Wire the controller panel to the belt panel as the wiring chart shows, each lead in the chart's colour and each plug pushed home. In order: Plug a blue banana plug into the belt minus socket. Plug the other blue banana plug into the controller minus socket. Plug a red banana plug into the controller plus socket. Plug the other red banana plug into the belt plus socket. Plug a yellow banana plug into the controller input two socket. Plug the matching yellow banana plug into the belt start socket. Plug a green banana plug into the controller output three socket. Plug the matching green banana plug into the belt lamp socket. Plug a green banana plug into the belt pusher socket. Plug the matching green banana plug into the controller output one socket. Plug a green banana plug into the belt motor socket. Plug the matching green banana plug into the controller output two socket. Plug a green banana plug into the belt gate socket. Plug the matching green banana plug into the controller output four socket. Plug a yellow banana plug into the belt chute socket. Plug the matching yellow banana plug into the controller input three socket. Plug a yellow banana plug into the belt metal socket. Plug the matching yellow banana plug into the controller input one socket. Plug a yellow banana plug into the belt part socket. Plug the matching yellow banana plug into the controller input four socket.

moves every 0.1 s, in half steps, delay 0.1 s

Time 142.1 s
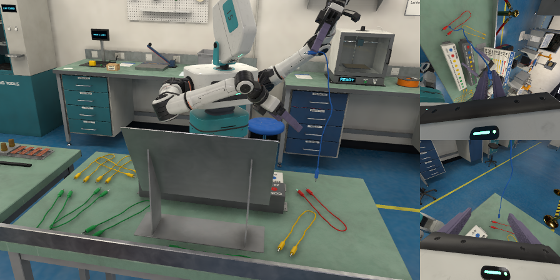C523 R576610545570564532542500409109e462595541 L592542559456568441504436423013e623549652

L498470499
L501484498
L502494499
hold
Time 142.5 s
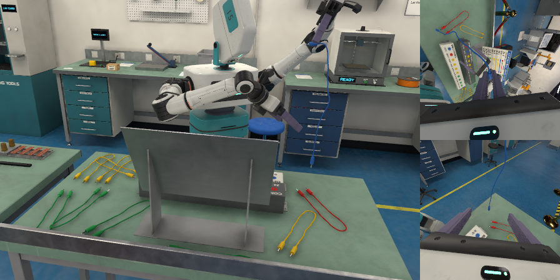C523 R576610545570564532542500409109e462595541 L592538559456568441504436423013e621546650

hold
L500500500
hold
hold
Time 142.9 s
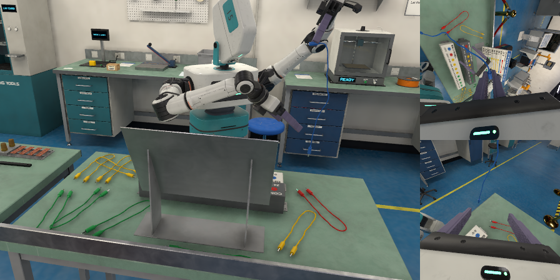C523 R576610545570564532542500409109e462595541 L592538559456568441504436423013e621546650

hold
hold
hold
hold
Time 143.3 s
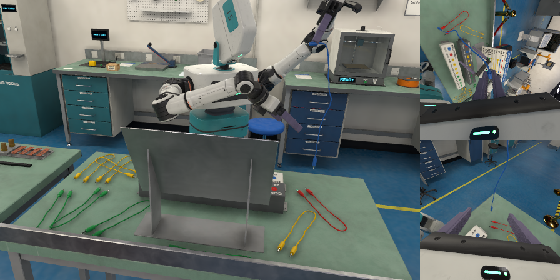C523 R576610545570564532542500409109e462595541 L592538559456568441504436423013e621546650

hold
hold
hold
hold
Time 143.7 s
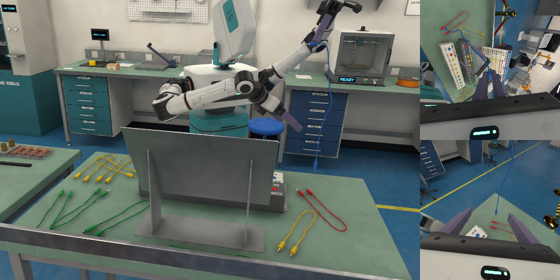C523 R576610545570564532542500409109e462595541 L592538559456568441504436423013e621546650

hold
hold
hold
hold
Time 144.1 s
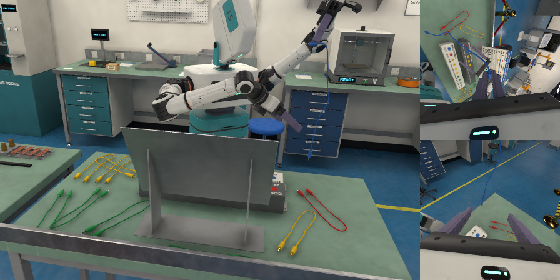C523 R576610545570564532542500409109e462595541 L592538559456568441504436423013e621546650

hold
hold
hold
hold
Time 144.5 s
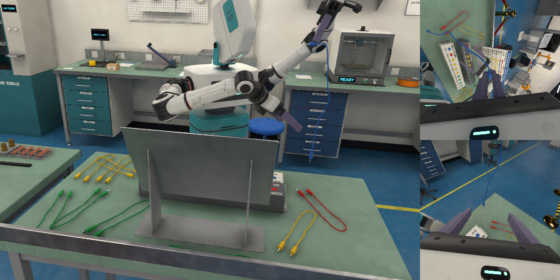C523 R576610545570564532542500409109e462595541 L592538559456568441504436423013e621546650

hold
hold
hold
hold
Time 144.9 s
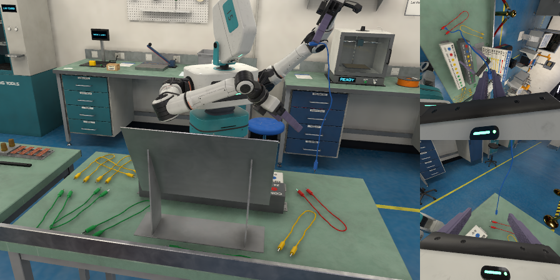C523 R576610545570564532542500409109e462595541 L592538559456568441504436423013e621546650

hold
hold
hold
hold
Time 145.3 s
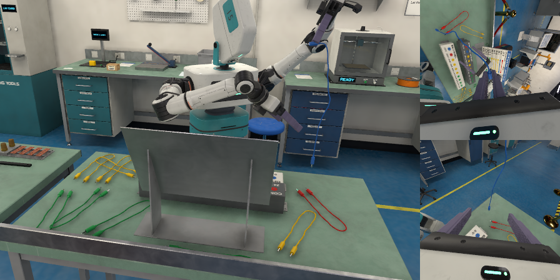C523 R576610545570564532542500409109e462595541 L592538559456568441504436423013e621546650

hold
hold
hold
hold
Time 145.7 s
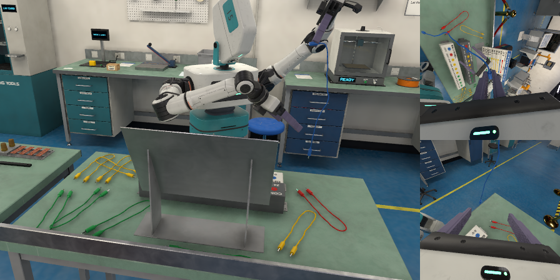C523 R576610545570564532542500409109e462595541 L592538559456568441504436423013e621546650

hold
hold
hold
hold
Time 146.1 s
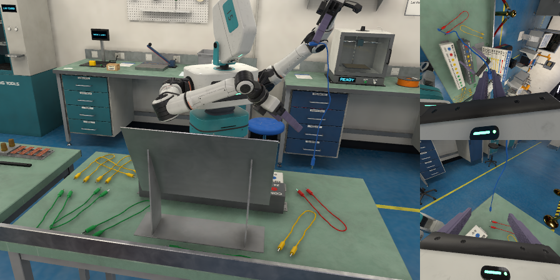C523 R576610545570564532542500409109e462595541 L592538559456568441504436423013e621546650

hold
hold
hold
hold
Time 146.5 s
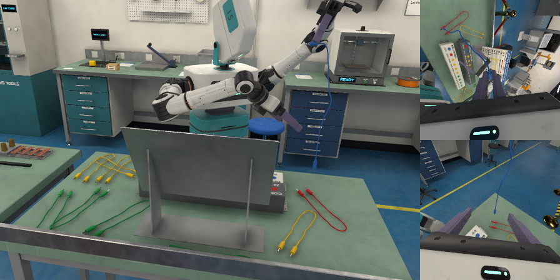C523 R576610545570564532542500409109e462595541 L592538559456568441504436423013e621546650

hold
hold
hold
hold
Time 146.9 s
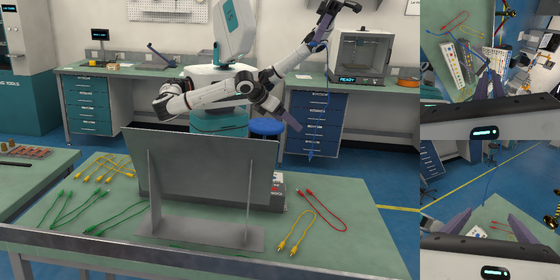C523 R576610545570564532542500409109e462595541 L592538559456568441504436423013e621546650

hold
hold
hold
hold
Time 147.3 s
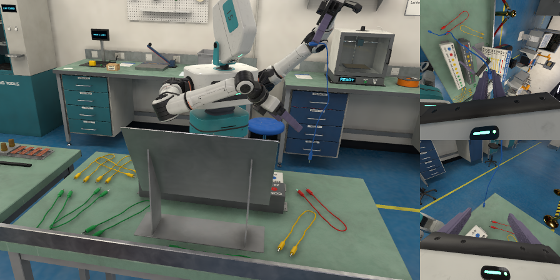C523 R576610545570564532542500409109e462595541 L592538559456568441504436423013e621546650

hold
hold
hold
hold
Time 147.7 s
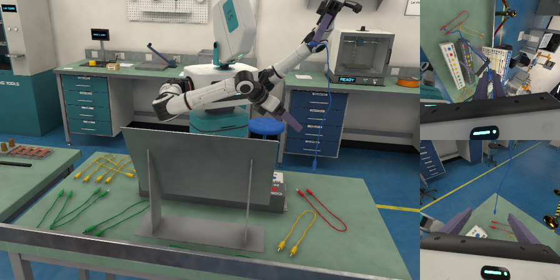C523 R576610545570564532542500409109e462595541 L592538559456568441504436423013e621546650

hold
hold
hold
hold
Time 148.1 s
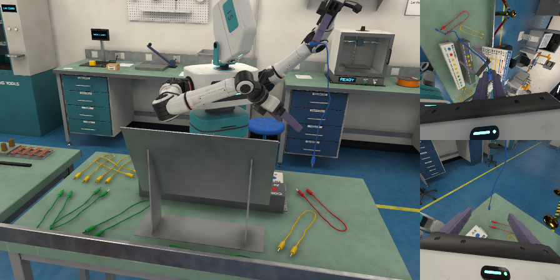C523 R576610545570564532542500409109e462595541 L592538559456568441504436423013e621546650

hold
hold
hold
hold
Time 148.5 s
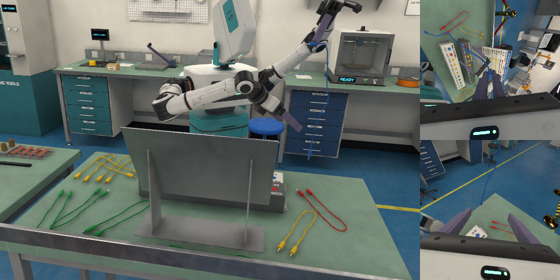C523 R576610545570564532542500409109e462595541 L592538559456568441504436423013e621546650

hold
hold
hold
hold
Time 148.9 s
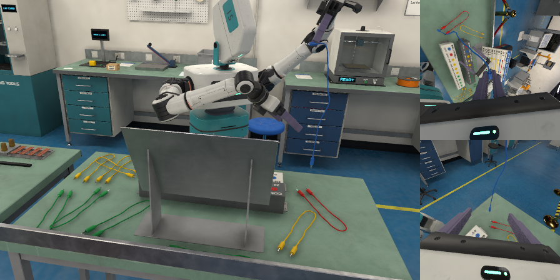C523 R576610545570564532542500409109e462595541 L592538559456568441504436423013e621546650

hold
hold
hold
hold
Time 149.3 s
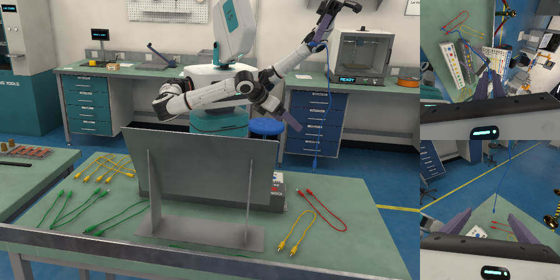C523 R576610545570564532542500409109e462595541 L592538559456568441504436423013e621546650

hold
hold
hold
R507500510500508500500
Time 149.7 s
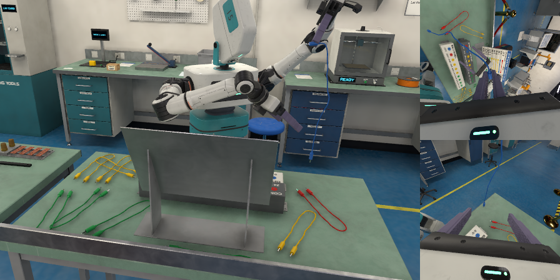C523 R576610545570564532542500409109e462595541 L592538559456568441504436423013e621546650

R515498525499522502500
R525494543498540506500
R533490558498554506500
R537490565499558502500
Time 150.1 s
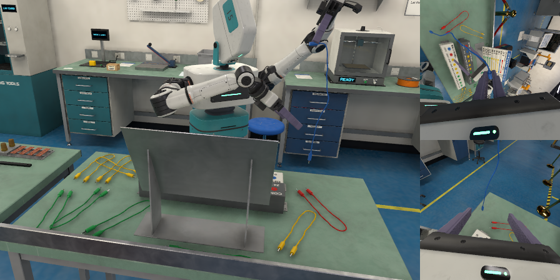C523 R580609552573567516521500402109e460591541 L592538558456568441504436423013e621546650

R535492565501556498500
R540492556501554496500
R547490547501552496500
R564492525499538496500
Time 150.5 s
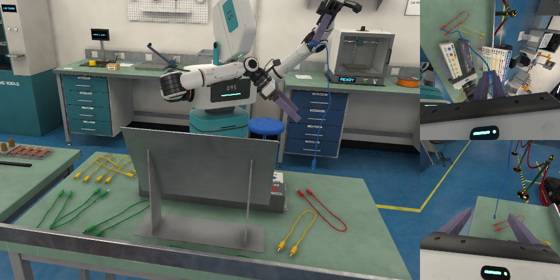C523 R590607566573566481475499403109e473571547 L592538559456568441504436423013e621546650

R578496496499522496500
R589498474
R594500465502502499460
R585502473501500498460
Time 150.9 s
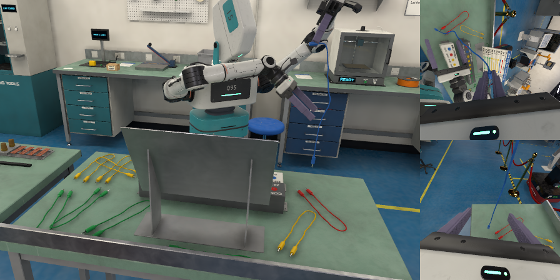C523 R606606564572565473465499406109e487570552 L592538559456568441504436423013e621546650

R568504489501500498460
R546506505
R527508522
R516510532500500500460
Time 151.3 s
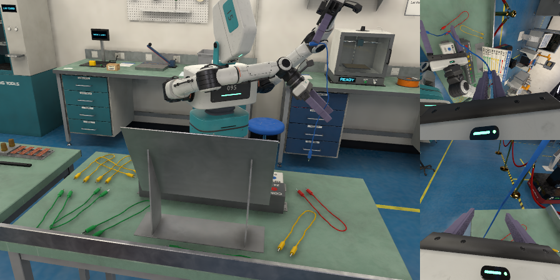C523 R619607563572564473465500406081e499572557 L592538559456568441504436423013e621546650

R513512533500500500460
R511520528500500500460
R506530523500500500460
R502540515500500500460
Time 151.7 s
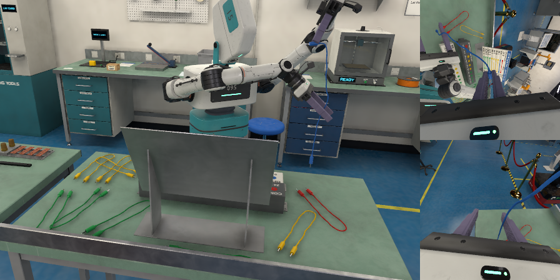C523 R622611570571565473465500406059e504573560 L592538559456568441504436423013e621546650

R498550508501500498472
R496556505
R495558503500500500500e500518494
R496558501
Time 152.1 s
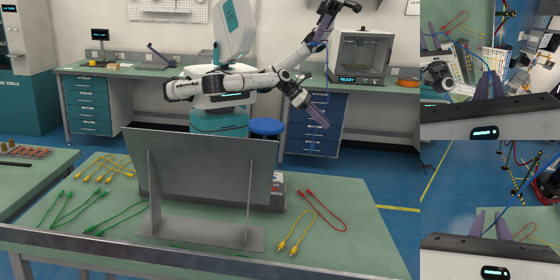C523 R621624572572564473465500406020e504578559 L592538559456568441504436423013e620547650

R496556501
R494554500
R492550498500500500519
R490540491
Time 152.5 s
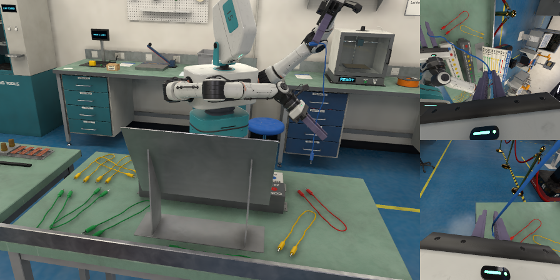C523 R620636572572564473465500406020e504584557 L592538559456568441504436423013e620547650

R487526480
R485514475
R486508471
R487506473
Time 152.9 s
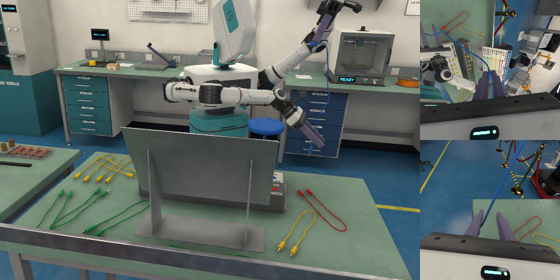C523 R617640566572564473465500406039e501586554 L592538559456568441504436423013e620547650

R486504477
R489502482
R491502483
R491502487
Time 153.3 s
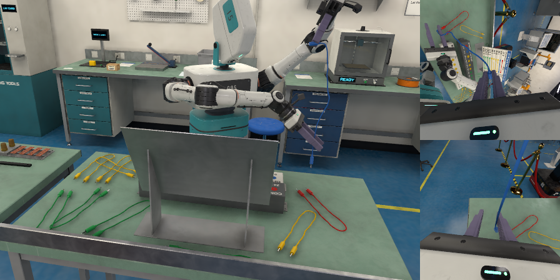C523 R615640562572564473465500406039e498587552 L592538559456568441504436423013e620547650

R494500492
R497500495
hold
hold
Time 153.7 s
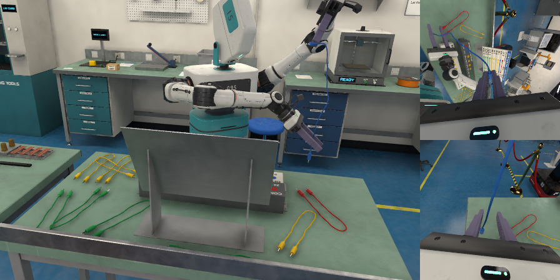C523 R614640561572564473465500406039e496587551 L592538559456568441504436423013e620547650

hold
hold
hold
hold
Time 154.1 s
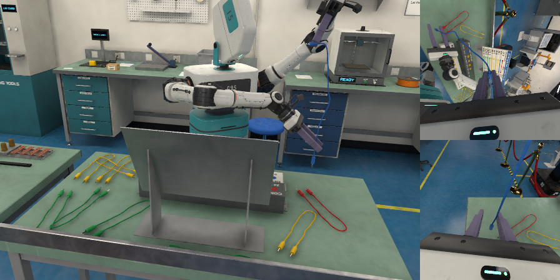C523 R614641561572564473465500406039e496587551 L592538559456568441504436423013e620547650

hold
hold
hold
hold
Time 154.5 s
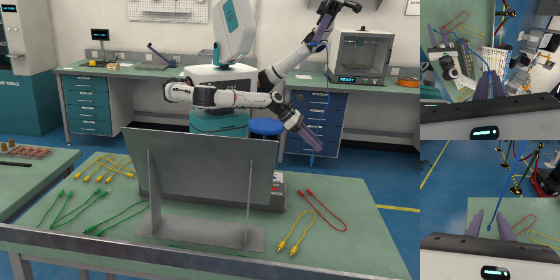C523 R614640561572564473465500406039e496587551 L592538559456568441504436423013e620547650

hold
hold
hold
hold
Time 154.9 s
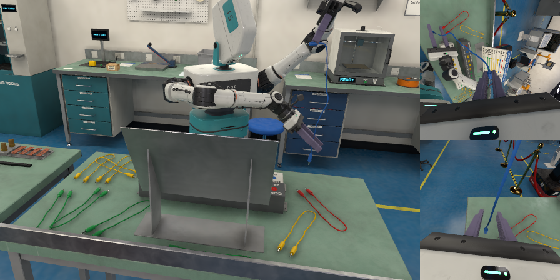C523 R614640561572564473465500406039e496587551 L592538559456568441504436423013e620547650

hold
hold
hold
hold
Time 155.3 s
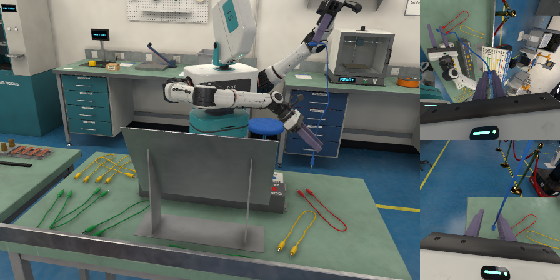C523 R614640561572564473465500406039e496587551 L592538559456568441504436423013e620547650

hold
hold
hold
hold
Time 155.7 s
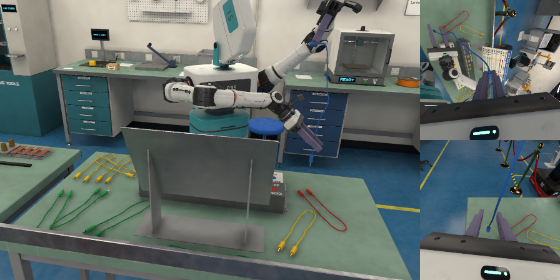C523 R614640561572564473465500406039e496587551 L592538559456568441504436423013e620547650

hold
hold
hold
hold
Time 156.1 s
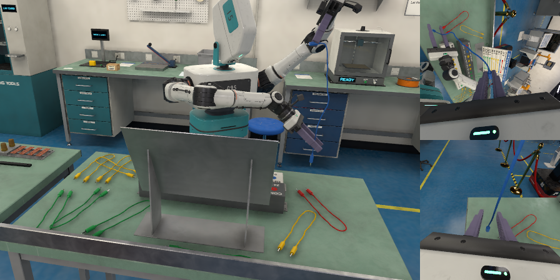C523 R614640561572564473465500406039e496587551 L592538559456568441504436423013e620547650

hold
hold
hold
hold
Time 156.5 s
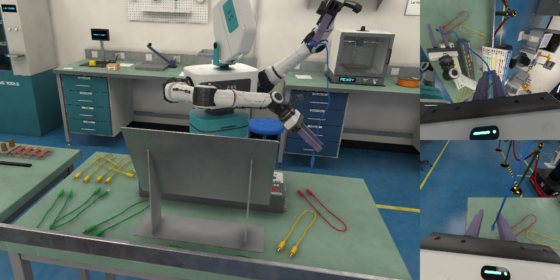C523 R614640561572564473465500406039e496587551 L592538559456568441504436423013e620547650

hold
hold
hold
hold
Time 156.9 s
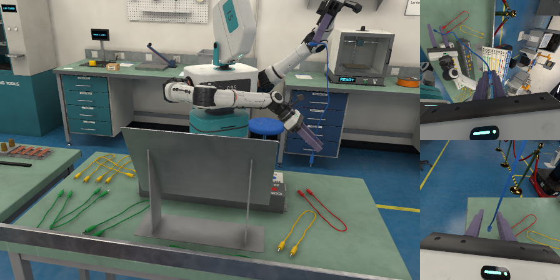C523 R614640561572564473465500406039e496587551 L592538559456568441504436423013e620547650

hold
hold
hold
hold
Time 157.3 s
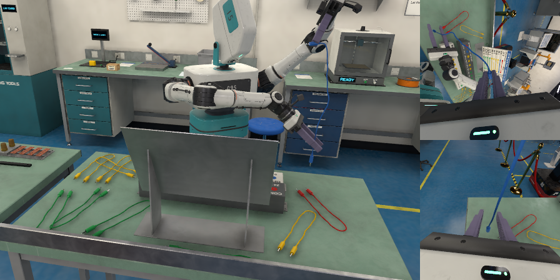C523 R614640561572564473465500406039e496587551 L592538559456568441504436423013e620547650

hold
hold
hold
hold
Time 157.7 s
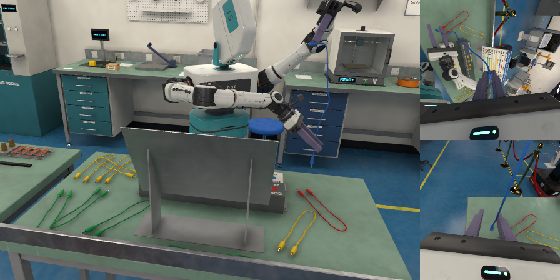C523 R614640561572564473465500406039e496587551 L592538559456568441504436423013e620547650

hold
hold
R496508501500500500487
R491516504e493502496
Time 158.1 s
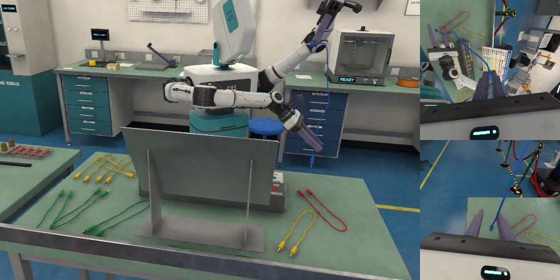C523 R614641561572564473465500406039e496587551 L592538559456568441504436423013e620547650

R486526504e495504496
R484534506
R481538507
R479536506
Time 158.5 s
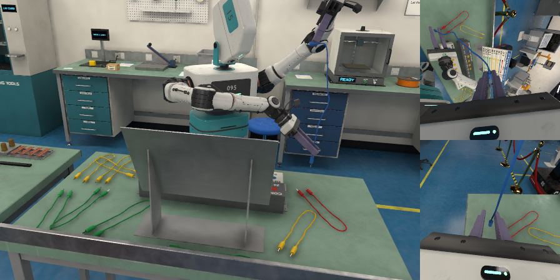C523 R611647562572564473465500406026e495589550 L592538559456568441504436423013e620547650

R484530504
R491522504
R495510503
R498504501
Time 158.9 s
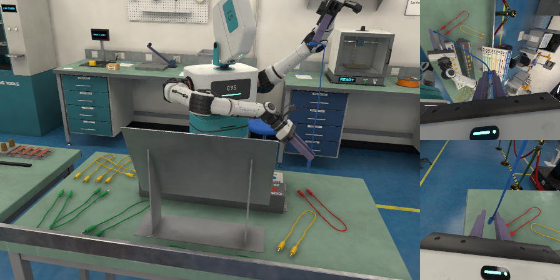C523 R607652563572564473465500406026e493593548 L592538559456568441504436423013e620547650

hold
R500502500502500501474
L500498500
hold
hold
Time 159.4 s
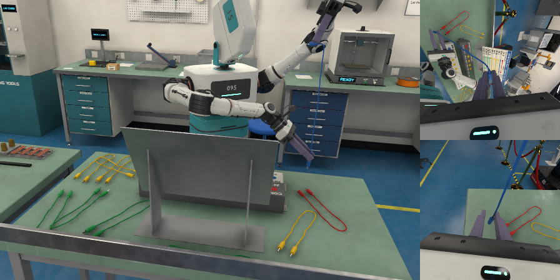C523 R607653563572564473465500406020e493593548 L592538559456568441504436423013e620547650

hold
hold
hold
hold
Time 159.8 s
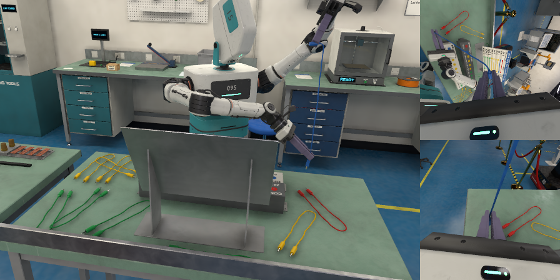C523 R607653563572564473465500406006e493593548 L592538559456568441504436423013e620547650

hold
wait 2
R501500498500500500522
hold
R502502499
